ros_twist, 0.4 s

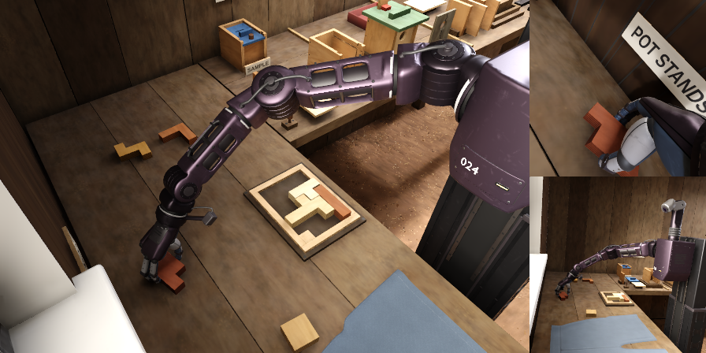R 612 -341 24, 0 0 -100, 96 27 -1, 53, tips 13 7 104, 20 73 106, 5 72 105, -8 34 56, -17 33 50. Base. Camera 707 179 795, -40 -57 -72, -81 58 -1

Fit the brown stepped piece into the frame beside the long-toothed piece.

twist: {linear: {x: 0.000, y: 0.000, z: 0.000}, angular: {x: 0.00, y: 0.00, z: 0.00}}
gripper: {position: 0.036}
thumb: {thumb_x: 0.002, thumb_y: 0.032, thumb_z: -0.003}
index: {index_x: 0.000, index_y: -0.010, index_z: 0.000}
middle: {middle_x: 0.000, middle_y: -0.013, middle_z: -0.002}
ring: {ring_x: 0.000, ring_y: 0.000, ring_z: -0.005}
little: {little_x: -0.001, little_y: 0.000, little_z: -0.005}
cmd_vel: {linear: {x: 0.000, y: 0.000}, angular: {z: 0.000}}
